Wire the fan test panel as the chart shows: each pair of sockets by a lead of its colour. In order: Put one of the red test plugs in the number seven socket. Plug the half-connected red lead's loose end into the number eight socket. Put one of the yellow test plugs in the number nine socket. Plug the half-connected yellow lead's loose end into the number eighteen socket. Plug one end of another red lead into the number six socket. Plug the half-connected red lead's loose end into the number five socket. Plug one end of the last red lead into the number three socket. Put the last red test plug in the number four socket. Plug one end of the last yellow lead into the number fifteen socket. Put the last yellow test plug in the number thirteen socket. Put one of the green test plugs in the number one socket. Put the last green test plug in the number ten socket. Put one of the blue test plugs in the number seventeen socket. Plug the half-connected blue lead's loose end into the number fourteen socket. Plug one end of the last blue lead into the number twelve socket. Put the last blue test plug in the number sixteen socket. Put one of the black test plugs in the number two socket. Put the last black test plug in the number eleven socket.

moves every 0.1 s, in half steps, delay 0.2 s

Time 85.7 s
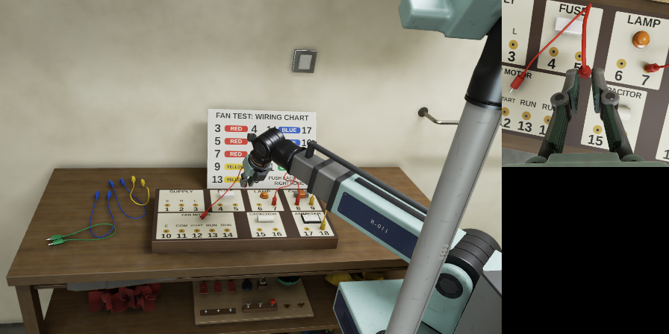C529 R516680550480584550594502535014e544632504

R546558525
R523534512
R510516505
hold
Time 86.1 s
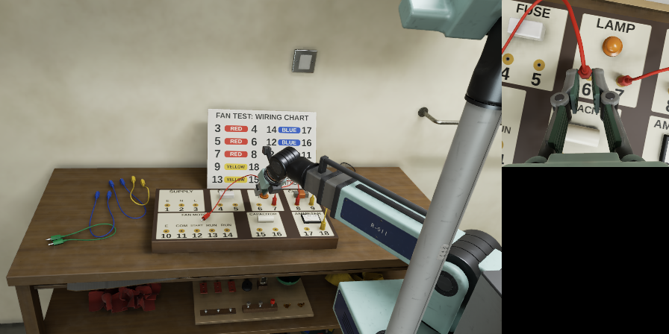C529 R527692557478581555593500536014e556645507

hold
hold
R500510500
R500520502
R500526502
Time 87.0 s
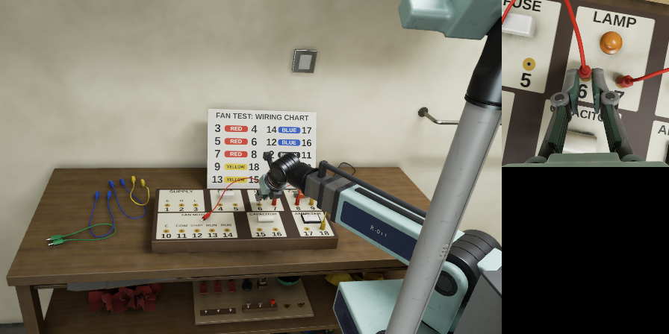C529 R528697557479581555593500536014e557649507

R500512500
hold
R500506500498500500500
hold
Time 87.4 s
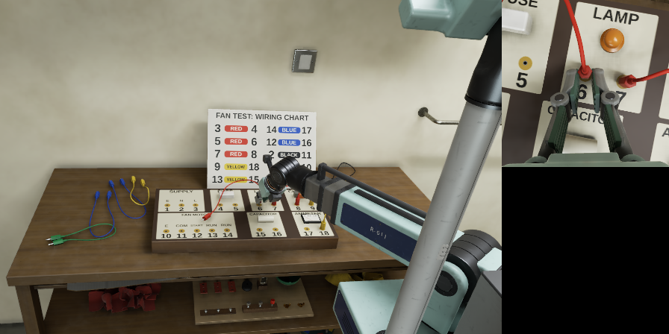C529 R528699557479581555593500536014e557651507

hold
hold
R498514502498500498500
R498522502496500498500
R498530504
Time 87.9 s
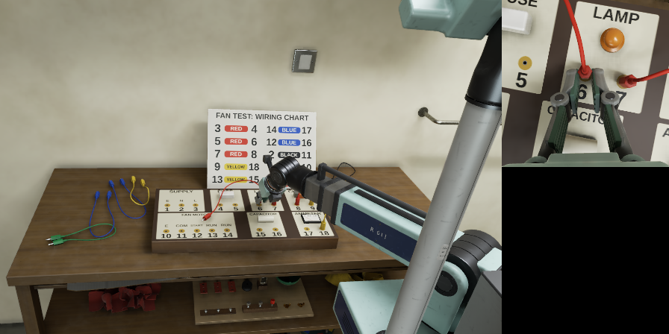C529 R528699557478581555593500536014e557652507

R498530504496500498500
R498528504
R498524504494500498500
hold
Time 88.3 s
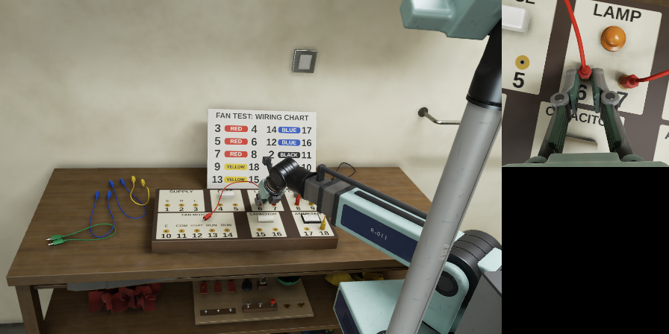C529 R528701557479581555593500536014e556653508

hold
hold
R498512504
R498506502496500500500
R500502502498500500500
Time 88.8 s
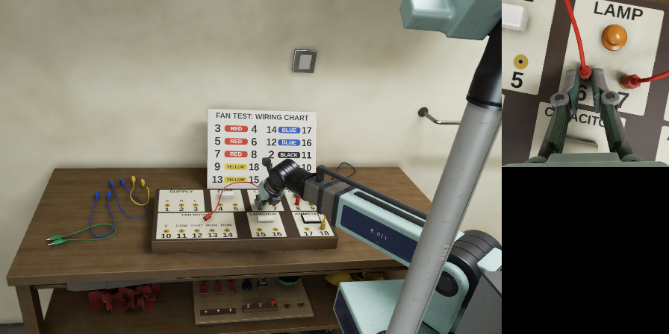C529 R528702557479581555593500536014e556654508

R500498502
hold
hold
hold
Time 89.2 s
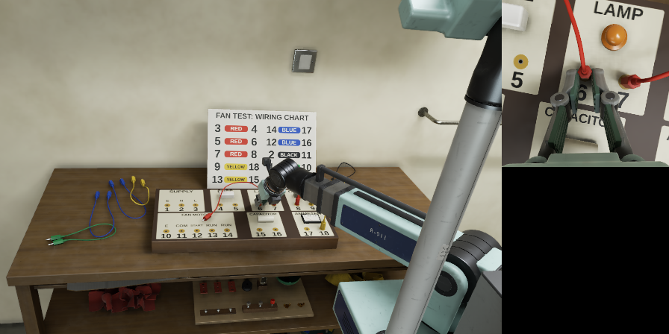C529 R528702557479582554593500536014e556653508

R500498502500500500514
hold
hold
hold
hold
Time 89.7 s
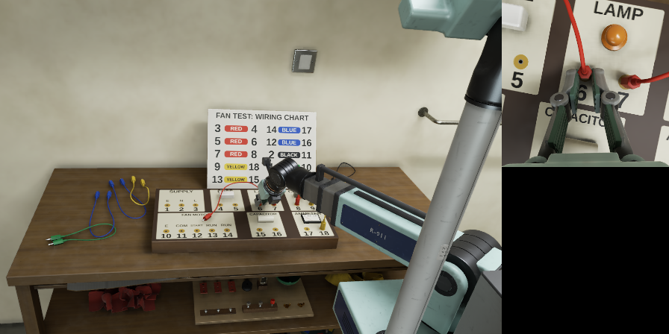C529 R528701558479582554593500536020e556653508

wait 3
R503488490
R505472480
R513442459
R516416443498502500500
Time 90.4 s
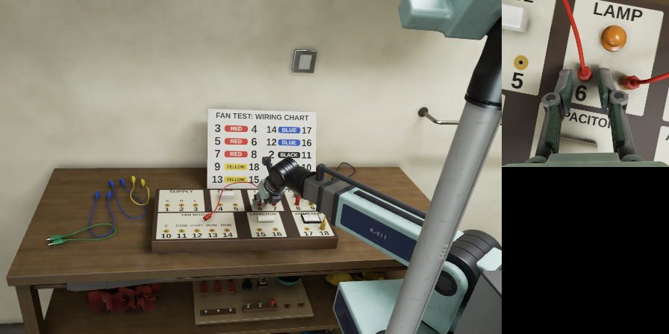C529 R528701558479582554593500536028e556653508

R498402436488508495500
R476406440473516490500
R451430461453528487500
R437456482437536484500
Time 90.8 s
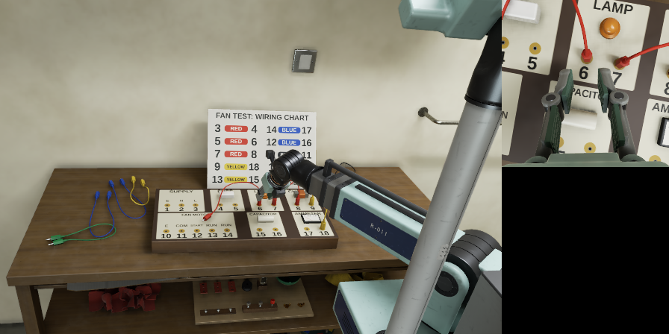C529 R530692551479582553593500536028e558643501

R434478497427540485500
R433492507423542489500
R435500514420544493500
R437506518420544497500
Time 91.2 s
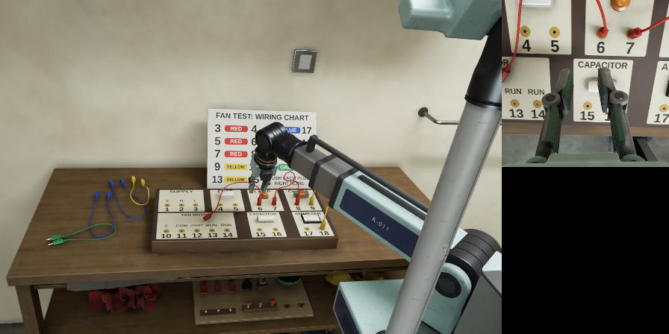C529 R521680544494596528598501518028e542629511

R441510520418544502500
R442514522419544509500
R444516522419544513500
R444518522423542517500
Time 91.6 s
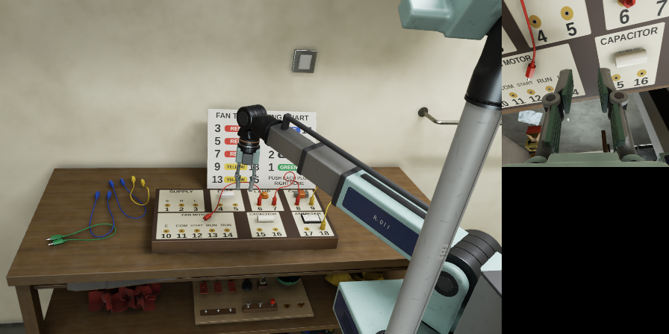C529 R512680546499600490600501496028e529627537

R438522522429540519500
R432522521439534520500
R435520518459524515500
R445518512477514510500
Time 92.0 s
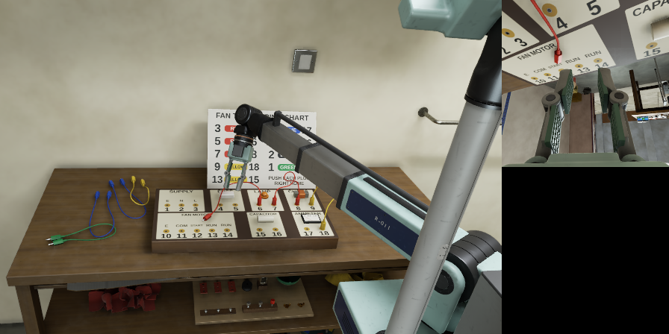C529 R503683549485585450596500472028e527638561

R464510506
hold
hold
hold
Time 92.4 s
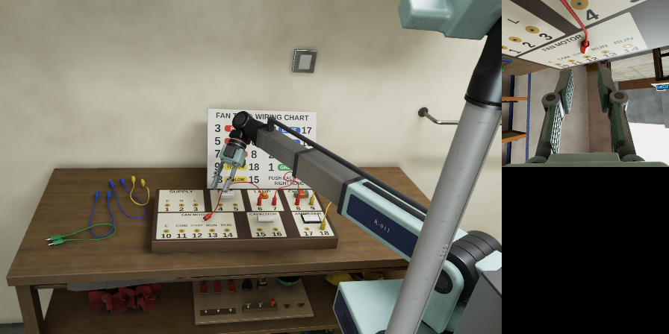C529 R493686552471570435591500459028e524647569

hold
R498506496500500500495
R497512488500502500500
R494524476494506502500
R490536463490512505500
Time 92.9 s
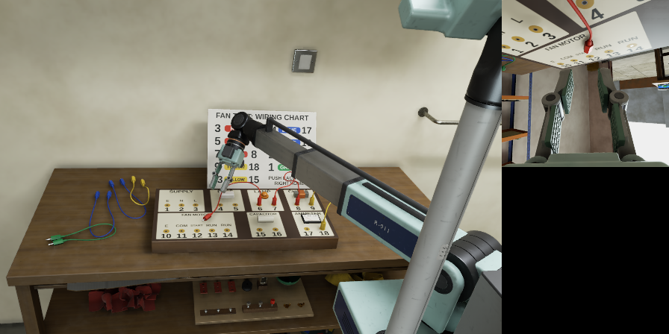C529 R491687552470569434591500458028e523647569

R489548451483516509500
R486556445481520511500
R482556445483516509500
R479552450
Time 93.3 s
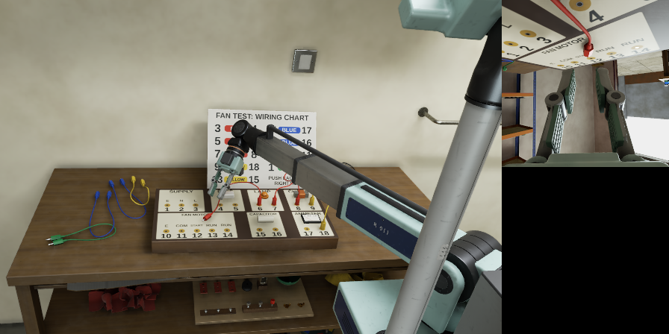C529 R490692547465565433589500454023e525653565

R482540463
R488528473
R493514485
hold
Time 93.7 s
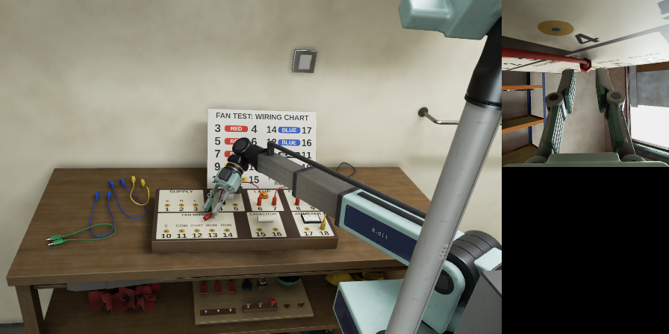C529 R487701539458559431585500448023e526664558

R498502498500502500500
R500502500500502500477
hold
hold
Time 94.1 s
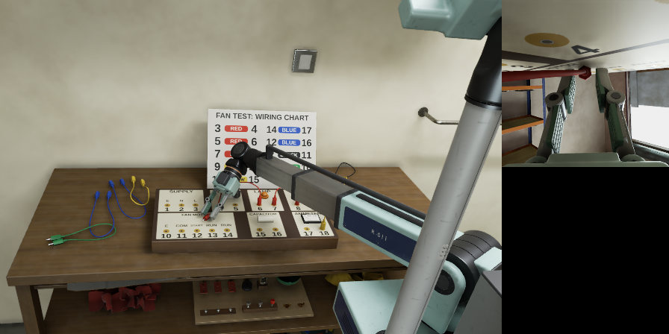C529 R486702537458559431585500448023e526666557

hold
hold
hold
R504488504
R510472507502500498500
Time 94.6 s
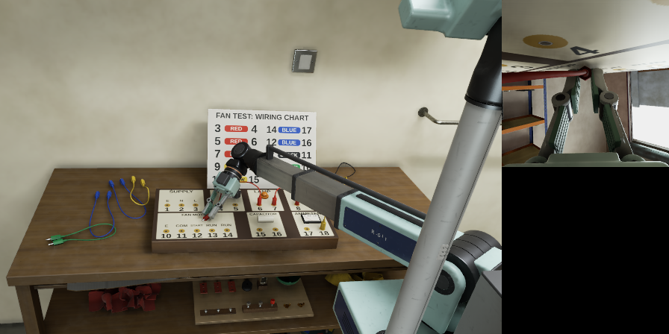C529 R486702537457559431585500447012e526666556

R517446511515498491500
R523428512529498482500
R525424512550498471500
R523432512565498462500
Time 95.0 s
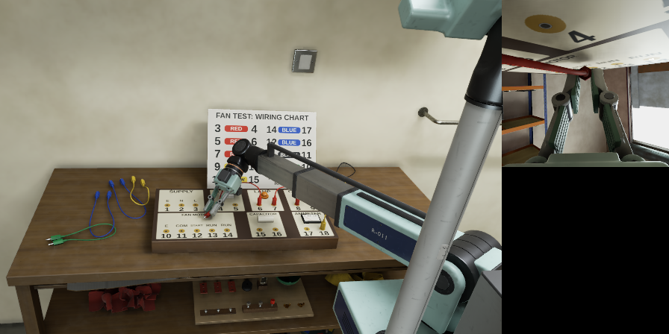C529 R487699538458561432585500447012e527662557

R523442514573498457500
R523450518577498453500
R527460522578498451500
R528470526580498451500
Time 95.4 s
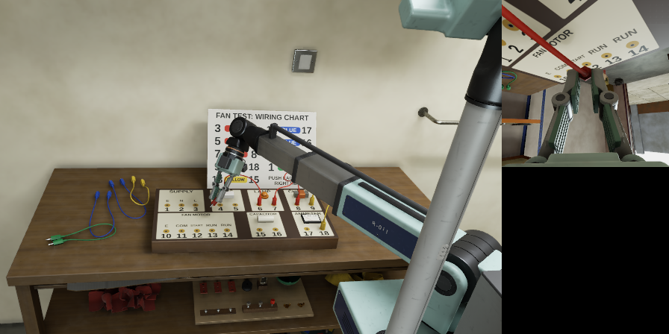C529 R491687540473585455586500448012e523640546

R530480530579498453500
R532488532581496453500
R534498536581496453500
R533512538579498455500
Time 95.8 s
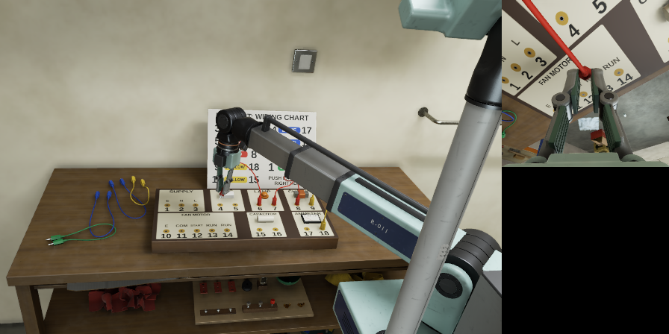C529 R496682544499600497586500449012e515628529

R531536540567498462500
R529558542552498471500
R524564534531498482500
R516554525
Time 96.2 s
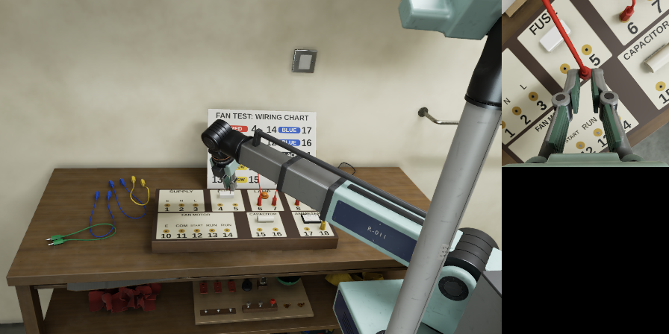C529 R501682549520591535587500450012e509634513

R509534513
hold
hold
hold
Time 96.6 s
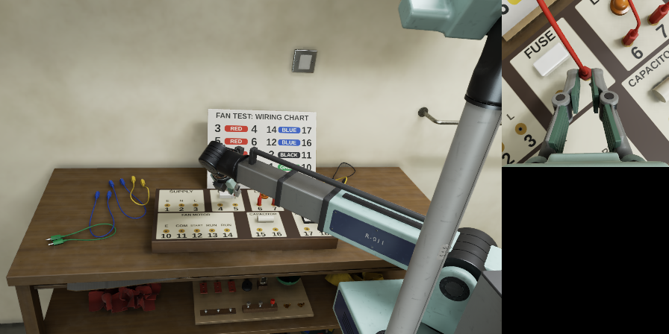C529 R504692554529581552587500451012e509646511

hold
R500510498
R500518498
R500524498
R500524498
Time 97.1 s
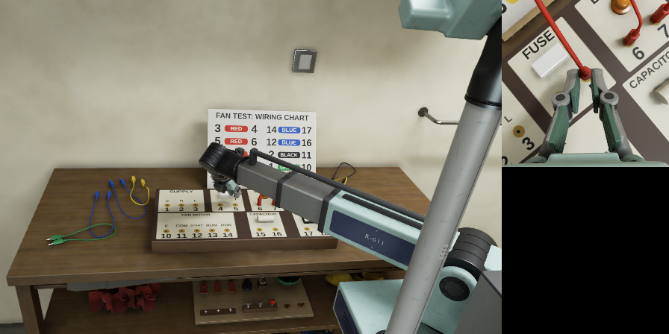C529 R505693555529581551587500451012e509647511

R500522500
R500520500
R500516500
R500512500
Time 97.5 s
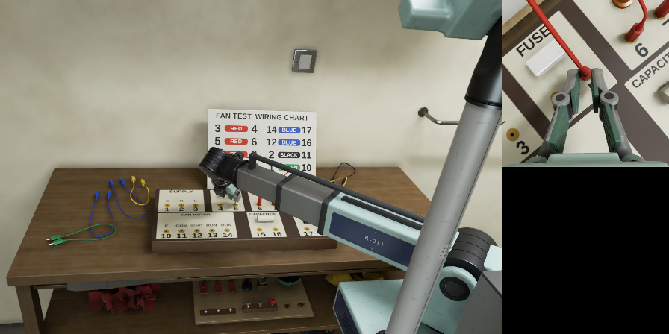C529 R505697554529581551587500451012e509650511

hold
hold
hold
hold
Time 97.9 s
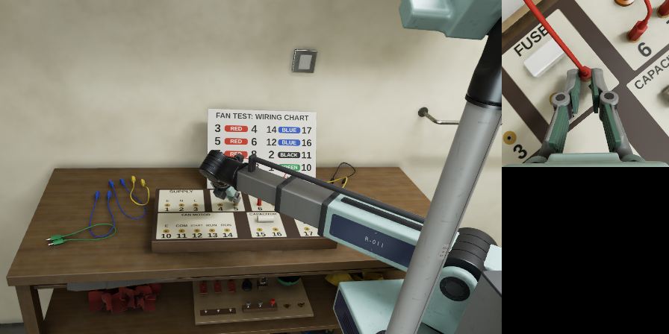C529 R505699555529580552587500451012e509652511

R500512500496500502500
R500522500
R502530502494500502500
R502530502
hold
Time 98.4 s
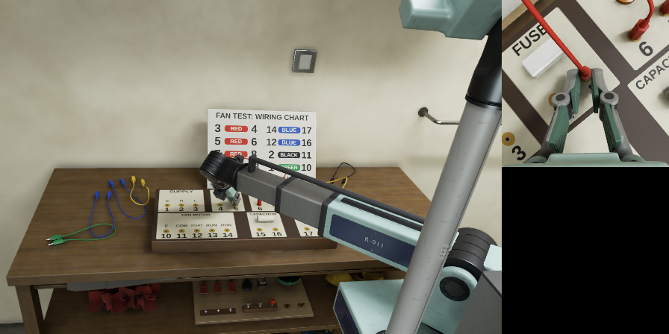C529 R505700555528581552587500451012e509653511

R500524502
R500518502496500502500
hold
hold
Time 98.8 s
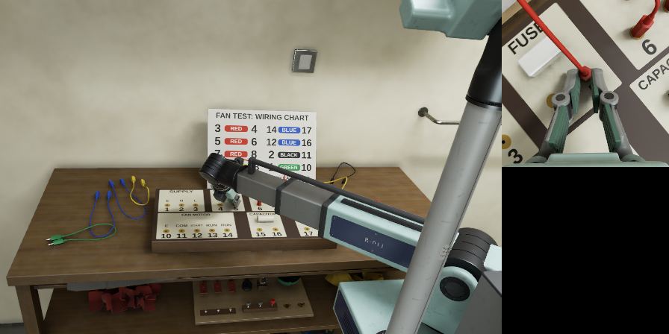C529 R505702555528581551587500451012e509654512

hold
R500512500
R500506500
R500502500498500500500
R500498500
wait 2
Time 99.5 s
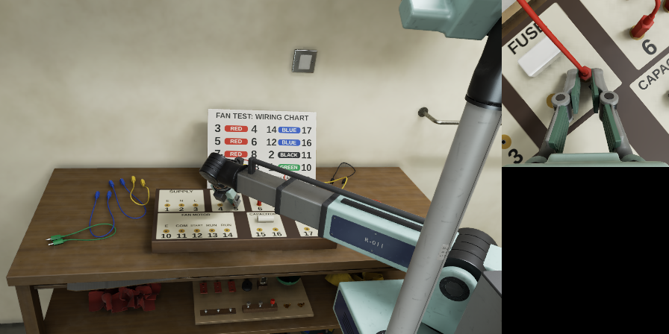C529 R505702555528581551587500451012e509654512

hold
hold
R500498498500500500515
hold
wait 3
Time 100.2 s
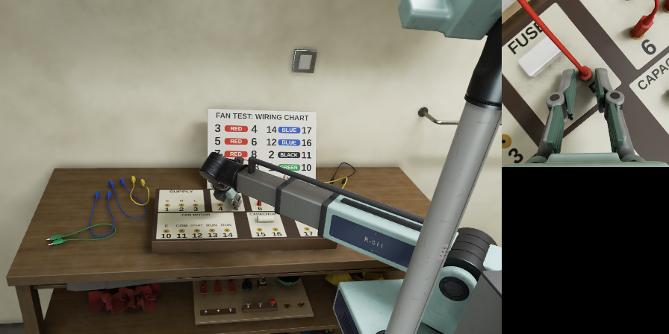C529 R505701555528582551587500451028e509653511

hold
R496490494
R491474483
R480444465
R471416450
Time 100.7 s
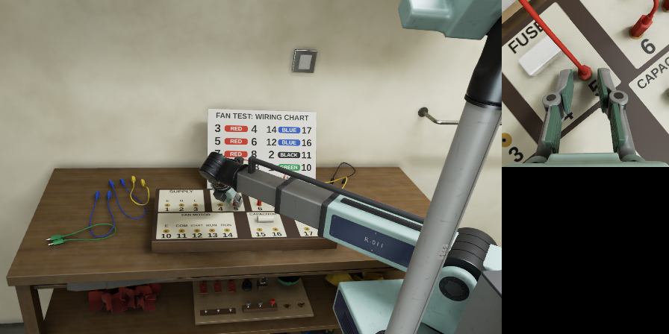C529 R505701554528582551587500451028e509653511

R466388442494502504500
R466372444487502507500
R476366466473504516500
R488368493458506523500
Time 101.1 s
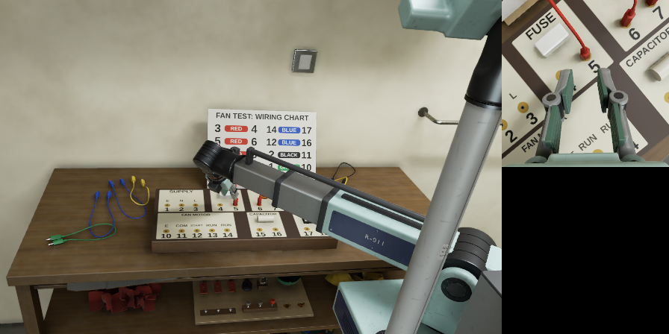C529 R500687546528583549587500451027e506643506

R508382535448508531500
R523400570444508534500
R533428599443508536500
R540452615446508534500
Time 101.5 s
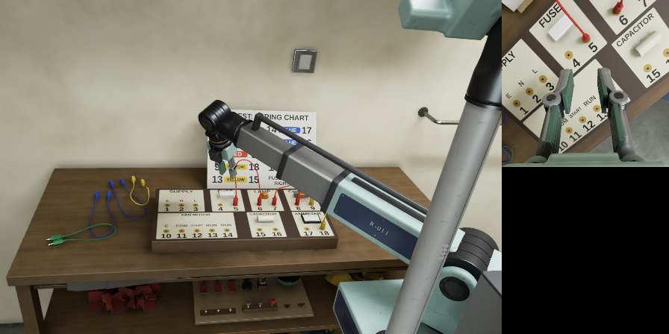C529 R498668545519593532586500449027e507619512

R542482621454508531500
R540502617464506524500
R532522588479504515500
R520530556489502507500
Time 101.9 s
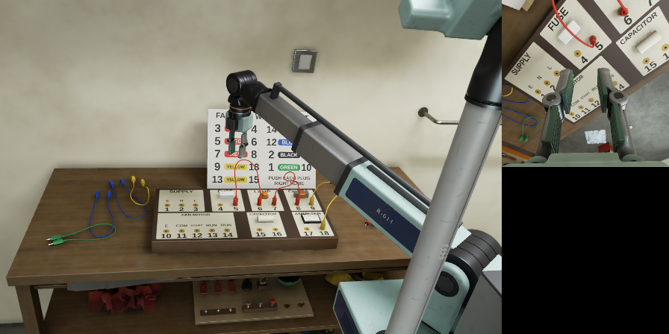C529 R505658564499600499583500444027e520607543

R510526525
hold
hold
hold
